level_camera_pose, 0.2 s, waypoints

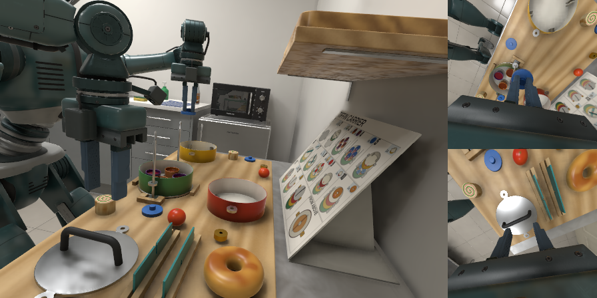R -157 164 336, 0 100 0, 90 0 -43, 45. L -97 83 748, 1 100 -1, 99 0 14, 12. Base. Camera 1127, 3 26 97, 99 -11 0
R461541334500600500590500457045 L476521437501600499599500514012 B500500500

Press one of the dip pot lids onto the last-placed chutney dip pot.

L473515427500600500597500525000
